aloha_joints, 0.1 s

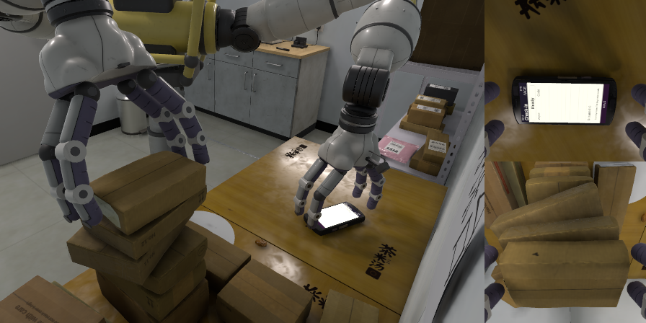R joints 104 -12 -89 41 -79 77 87, 870 242 308, 21 31 -93, -83 55 0, 182, tips 29 -104 234, 29 103 235, -29 104 235, -29 -104 235. L joints -30 119 8 110 -72 60 -36, 565 657 54, 0 0 -100, 49 -87 0, 180, tips 29 103 235, 29 -103 235, -29 -103 235, -29 103 234. Torso joints 554. Camera 1290 417 591, -87 -3 -50, -6 100 4
[-0.523, 2.071, 0.145, 1.919, -1.262, 1.041, -0.625, 0.89, 0.029, 0.103, 0.235, 0.029, -0.103, 0.235, -0.029, -0.103, 0.235, -0.029, 0.103, 0.234, 1.813, -0.206, -1.546, 0.716, -1.379, 1.350, 1.525, 0.90, 0.029, -0.104, 0.234, 0.029, 0.103, 0.235, -0.029, 0.104, 0.235, -0.029, -0.104, 0.235, 0.554]

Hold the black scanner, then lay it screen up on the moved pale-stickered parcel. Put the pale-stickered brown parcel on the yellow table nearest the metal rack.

[-0.522, 2.071, 0.144, 1.920, -1.263, 1.041, -0.624, 0.89, 0.029, 0.103, 0.234, 0.029, -0.103, 0.235, -0.029, -0.103, 0.235, -0.029, 0.103, 0.235, 1.813, -0.206, -1.547, 0.718, -1.380, 1.350, 1.527, 0.90, 0.029, -0.104, 0.234, 0.029, 0.104, 0.235, -0.029, 0.104, 0.235, -0.029, -0.104, 0.235, 0.554]
